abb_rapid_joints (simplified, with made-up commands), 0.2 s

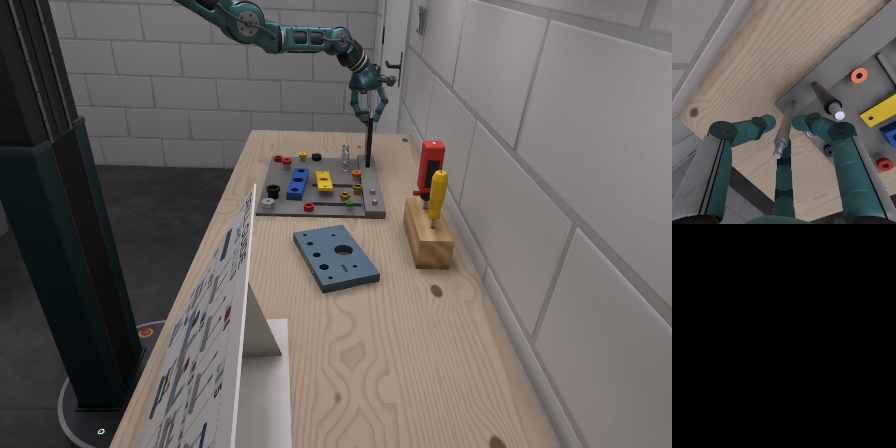R joints -28 51 34 -16 -37 -159, 668 286 150, 17 5 -98, -95 -26 -17, 24, tips 0 -20 152, 17 10 152, -17 10 152. Torso joints 831. Base. Camera 500 -1007 547, 6 86 -51, 100 -4 4
MoveAbsJ [-28.1,51.2,34.4,-16.3,-37.4,-158.7], v10, fine, tool0;
g_MoveTo 23.7;
Set_thumb [0.0,-20.4,152.4];
Set_index [17.3,10.0,152.4];
Set_middle [-17.3,10.0,152.3];
Set_torso [831.3];
Set_base [0.0,0.0,0.0];

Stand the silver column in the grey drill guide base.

MoveAbsJ [-28.1,51.2,34.6,-16.2,-37.5,-158.7], v10, fine, tool0;
g_MoveTo 14.8;
Set_thumb [0.0,-15.3,152.4];
Set_index [13.3,8.0,152.3];
Set_middle [-13.3,8.0,152.3];
